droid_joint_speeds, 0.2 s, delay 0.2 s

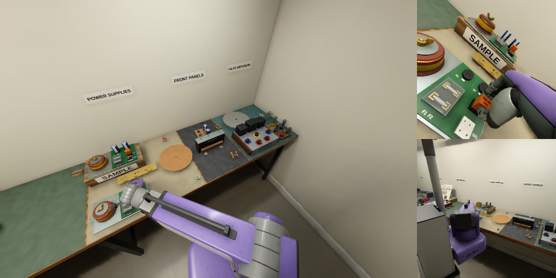R joints -57 79 43 -26 -51 47, 424 492 57, 0 0 -100, 92 38 0, 16, tips 16 31 121, 23 63 123, 6 62 122, -8 29 65, -17 31 57. Torso joints 674. Base. Camera 34 159 836, 69 -12 -72, -17 -99 0

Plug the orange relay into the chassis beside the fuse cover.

[0.00, -0.05, 0.007, -0.02, 0.04, 0.03, 0.99, 0.000, 0.000, 0.000, 0.000, 0.000, 0.000, 0.000, 0.000, 0.000, 0.000, 0.000, 0.000, 0.000, 0.000, 0.000, -0.001, 0.000, 0.000, 0.00]
